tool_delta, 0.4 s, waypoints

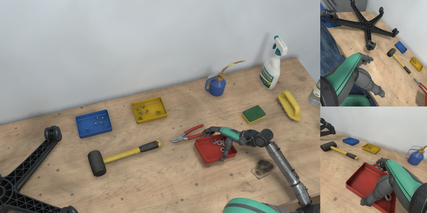R 242 1198 692, -50 84 -20, -49 -10 86, 96, tips 20 -17 120, 21 120 115, 2 104 124, -14 101 119, -28 116 93. L -121 1046 293, 38 59 71, 91 -36 -19, 96, tips 15 12 123, 21 -106 124, 4 -106 125, -13 -107 122, -28 -104 102. Camera 1294, 1 80 60, 100 -2 0

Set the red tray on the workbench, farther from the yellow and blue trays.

R497427535505502494500t498505502i500501501m500497500r501495501l500501499 L500500500
